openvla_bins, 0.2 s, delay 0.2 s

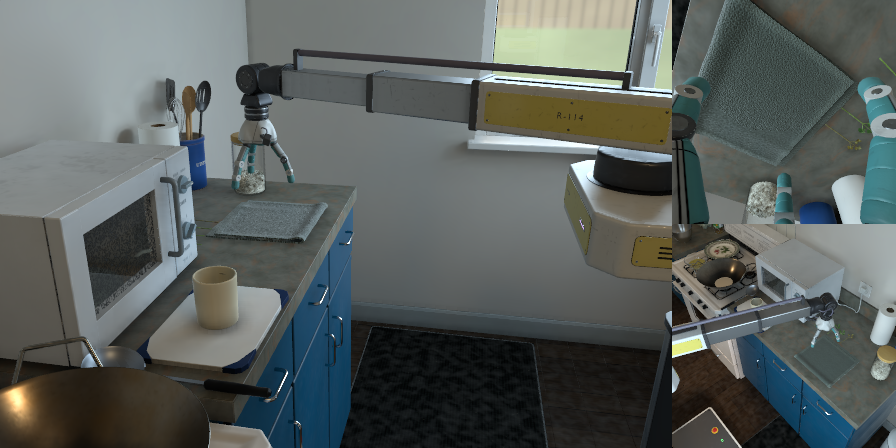R -196 -120 1589, 0 94 35, -99 -5 13, 142, tips 0 -82 147, 71 41 147, -71 41 147. Camera 598, 0 -93 -36

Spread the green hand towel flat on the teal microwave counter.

128 123 140 129 129 129 255 128 128 128 128 128 128 128 128 128
